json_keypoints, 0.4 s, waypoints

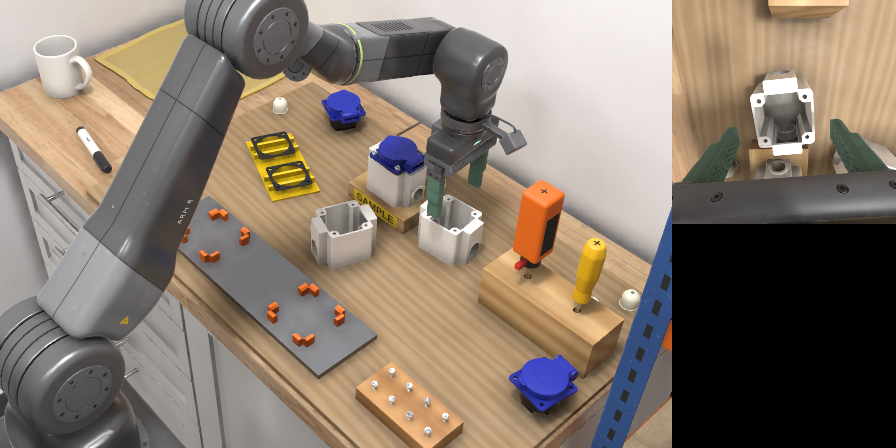R 689 -27 119, -1 0 -100, -100 -10 1, 88. Base. Camera -132 -690 991, 49 56 -67, 75 -66 1
{"arm": {"points": [690.1, -27.9, 239.1, 743.1, -22.2, 118.7, 635.6, -32.7, 119.4]}, "base": [0.0, 0.0, 0.000]}

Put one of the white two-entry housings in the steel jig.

{"arm": {"points": [689.7, -27.3, 229.1, 743.6, -22.1, 109.1, 636.0, -32.2, 109.0]}, "base": [0.0, 0.2, 0.000]}
